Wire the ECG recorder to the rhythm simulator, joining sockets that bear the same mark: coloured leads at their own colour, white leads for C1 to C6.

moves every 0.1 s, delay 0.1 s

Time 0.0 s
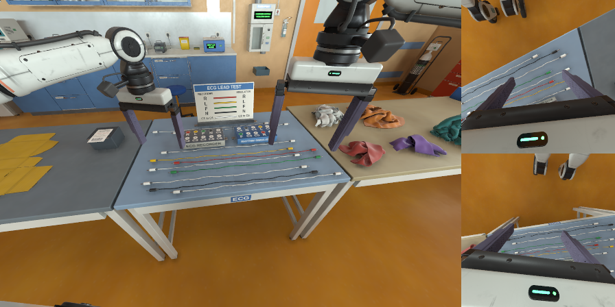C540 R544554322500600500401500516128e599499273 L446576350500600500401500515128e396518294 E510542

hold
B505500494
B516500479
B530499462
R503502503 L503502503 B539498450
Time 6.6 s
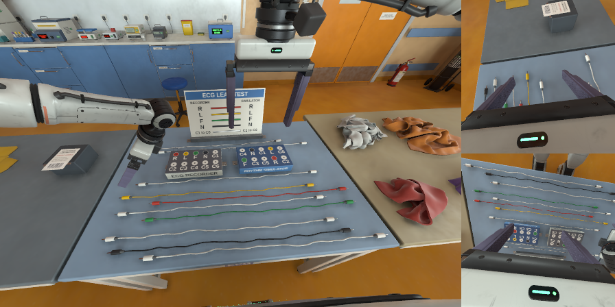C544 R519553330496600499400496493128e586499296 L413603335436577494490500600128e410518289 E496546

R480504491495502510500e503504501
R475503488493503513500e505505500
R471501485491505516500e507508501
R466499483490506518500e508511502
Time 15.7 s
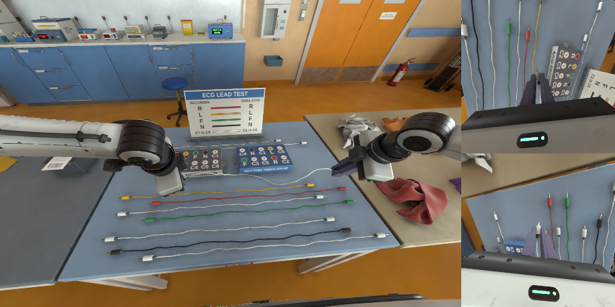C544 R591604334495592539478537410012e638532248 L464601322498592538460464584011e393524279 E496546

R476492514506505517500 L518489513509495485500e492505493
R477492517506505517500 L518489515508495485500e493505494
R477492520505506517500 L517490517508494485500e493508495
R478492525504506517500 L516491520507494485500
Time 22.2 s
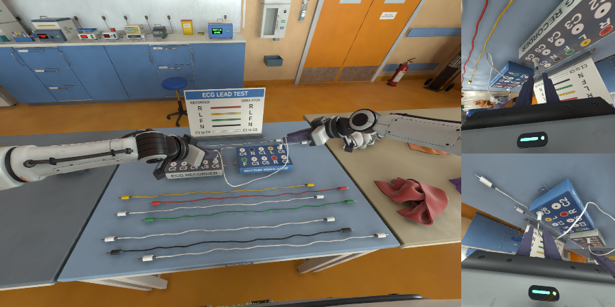C544 R562599377451571551431504428025e625532276 L483599355538571559418495558024e392541279 E496546

R507470485494493486500e499478499 L484472485492507513500
R508481483494493485500e497480501 L480480485492507514500
R508490482494493485500 L477490482491507514500
R507495481494492485500 L475495482491507514500
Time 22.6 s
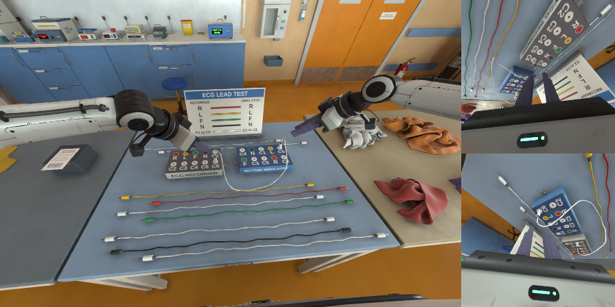C544 R566589370463584541440512421025e625523276 L474589348528584546427487567024e391525278 E496546

R507499480494492484500 L474499482491507515500
R508501480494493484500 L474501482491507515500
R508503480494493484500 L473502482491507514500
R508504479494493485500 L471504482491507514500e502489499
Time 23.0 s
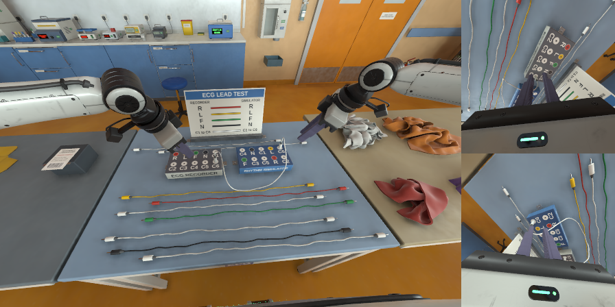C544 R569589361481594530454518413025e622519278 L463589340513594532438483577024e391521277 E496546

R508505479494493485500 L470505482491507514500
R509506478493493484500 L470506480491507514500
R509507477493493484500e492490506 L468507479491507515500
R509508476494493485500e493491505 L466508479492507515500
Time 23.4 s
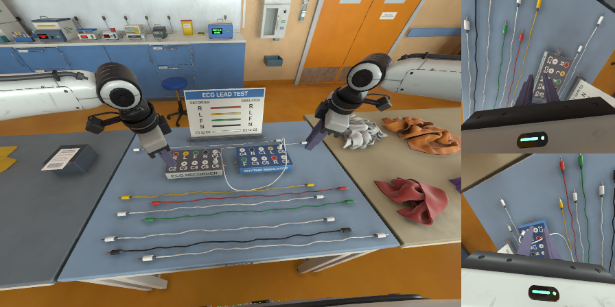C544 R573592351501598520468519407025e619515280 L449592331495598518451482585024e391517276 E496546

R510509475494493485500e494493504 L465509478492507514500
R510511473494493485500e493494505 L464510477491507514500
R511512473494493485500 L462512476491507514500
R511513472494493484500 L461513476492506514500
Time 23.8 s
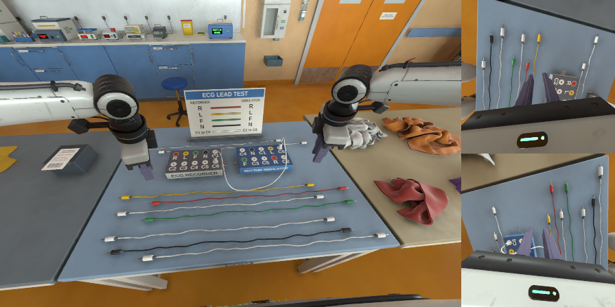C544 R578596339522597513482517403025e617512282 L433596321476597508465484592024e389517274 E496546

R510514471494493484500e493505509 L460514475492506515500e495501495
R510516472493493485500e493509510 L461516476491507515500e496501497
R510517475493493485500e491508512 L464517477491507514500
R509519479494493485500e484506516 L469519480491507514500
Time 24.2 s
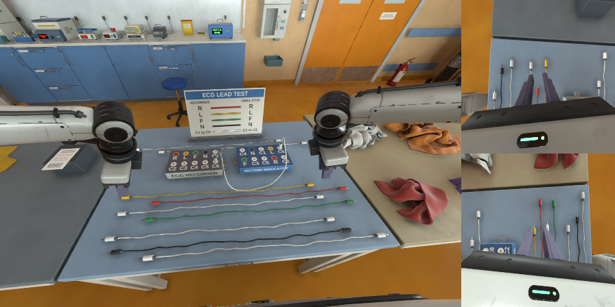C544 R583603327543590508497510401025e613515286 L416603310456590499478490597024e386519272 E496546

R507522483494493485500 L475522485492507514500
R506525489494493485500 L483525491492507514500
R505526495495494487500 L491525496493506512500
R502521499497496491500e483519515 L497521499495504508500
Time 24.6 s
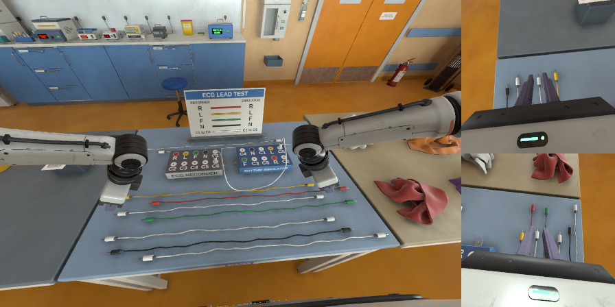C544 R585614322561579506508502400025e603520295 L408613305439579494489499599024e392524278 E496546

R500513500e495517506 L500513500
R500506500e500508501 L501505500500500501500
Re502503499 L500501499
L500500500
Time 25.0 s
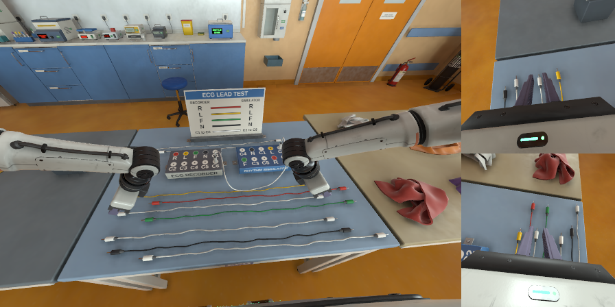C544 R586617322564577507510500400025e602524297 L408617305436576494490500600024e394527281 E496546

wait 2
L500500500
hold
L500501500
hold
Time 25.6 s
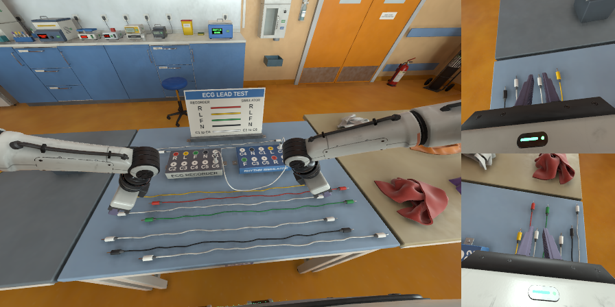C544 R585617322564577507510500400025e602524297 L408617305436576494490500600024e394527281 E496546

hold
hold
R500510500499500500500 L500510500
R499520500499500499500 L499520500
R499522501 L499523501
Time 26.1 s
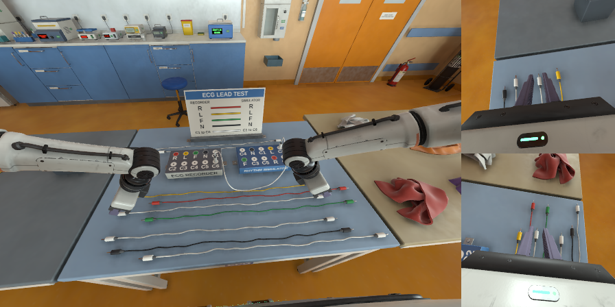C544 R585620322564577506510499400025e600527298 L408620305436576494490500600024e395529282 E496546

R500519501 L500519501
R500515500 L501514500
R500511499e501510500 L501511499
R500506500 L500506500
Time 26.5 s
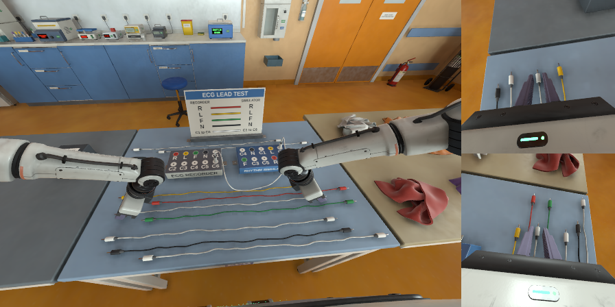C544 R585628322564576506510499400025e599532299 L408628306436576493490500600024e396533283 E496546

hold
hold
R500501500500500500476 L500501500500500499476
hold
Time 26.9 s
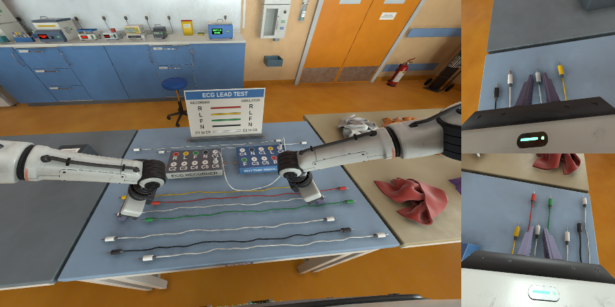C544 R585628323564576506510500400024e599533299 L408629306436576494490500600024e396533283 E496546

hold
hold
L499501500
hold
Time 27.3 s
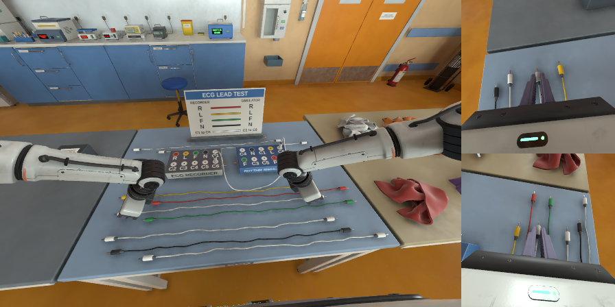C544 R585628323564576506510500400011e599532299 L408628306436577494490500600012e396533283 E496546

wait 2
R507492500503500506500e523494487 L510492501503499496500e499500500
R514482501506501511500e545492470 L521481503507499491500e491485493
R518475502508501514500 L528473504510499488500e487478489
R517473503509501515500 L531472504511499486500e487481487
